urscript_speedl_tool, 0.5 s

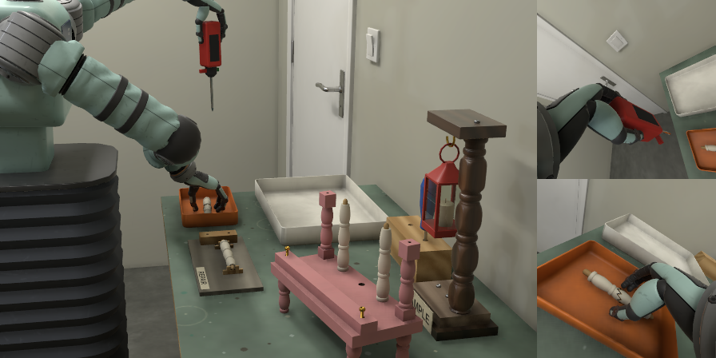R -150 576 1625, -4 96 29, 99 1 12, 39, tips 13 14 105, 18 64 105, 4 68 105. L -137 185 1744, 0 100 0, -78 0 -63, 36, tips 11 -11 104, 17 -59 105, 4 -61 104. Base. Camera 1415, 0 30 96, 100 0 0

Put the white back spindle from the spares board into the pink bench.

speedl(in_tool([-0.032, 0.008, -0.128, 0.00, 0.00, -0.02]), a=5) # right
rq_move(146) # right
set_thumb([0.000, 0.003, -0.002]) # right
set_index([0.000, -0.002, 0.000]) # right
set_middle([0.000, -0.009, -0.002]) # right
speedl(in_tool([-0.001, 0.000, 0.000, 0.00, 0.00, 0.00]), a=5) # left
rq_move(188) # left
set_thumb([0.000, 0.000, 0.000]) # left
set_index([0.000, 0.000, 0.000]) # left
set_middle([0.000, 0.000, 0.000]) # left
set_base([0.000, 0.000, 0.000])
